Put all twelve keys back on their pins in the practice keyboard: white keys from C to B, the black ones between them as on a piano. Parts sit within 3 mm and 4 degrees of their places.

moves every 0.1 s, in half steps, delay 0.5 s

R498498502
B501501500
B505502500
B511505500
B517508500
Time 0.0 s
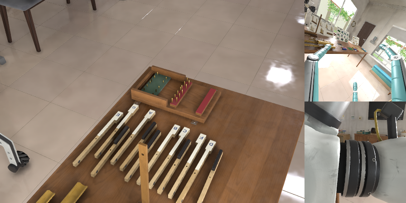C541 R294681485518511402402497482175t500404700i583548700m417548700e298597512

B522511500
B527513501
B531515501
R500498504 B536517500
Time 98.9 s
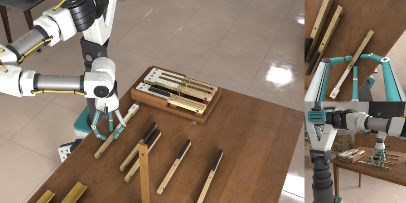C541 R457752490500600500411500545035t500482700i523514700m477513699e370668478

hold
Rt500508500
Rt500506499
Rt500507498i500497499m500498500
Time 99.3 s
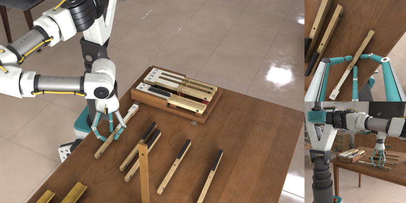C541 R457752490500600500411500545035t500482700i523514700m477513699e370669478

Rt500508497i500496499
Rt500508497i500494499m500496500
Rt500508497i500493499m500495500
Rt500508497i499491499m500493500
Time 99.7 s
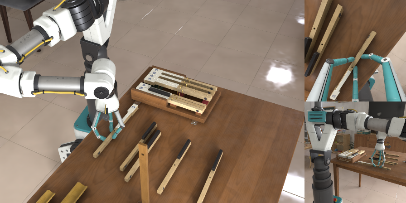C541 R457752490500600500411500545029t500493700i523515700m477515699e370669478

hold
hold
R500476502
R500452504498498500500
R509422505498496500500e506504497
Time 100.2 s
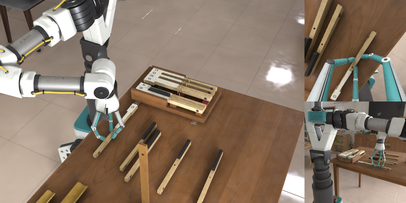C541 R457752490500600500411500545028t500493700i524514699m477515700e370669478

R521408510500490500500
R550406515500478500500
R575416523500468500500
R592434531500460500500
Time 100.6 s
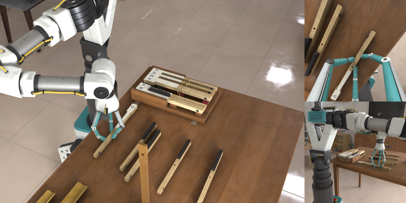C541 R457752490500600500411500545028t500493700i523513699m477514700e370669479

R598452537500456500500
R594472541500454500500
R593484543500454500500
R589492543500454498500
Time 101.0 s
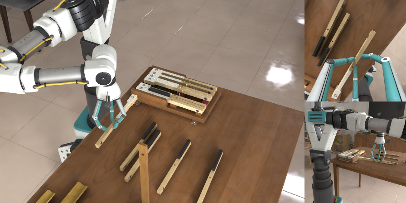C541 R463736491500600500407500538028t500493700i523513699m477514700e378667472

R587496546500456498500
R583496548500456498500
R579498550500456498500e605470488
R575498551500454498500e600470494
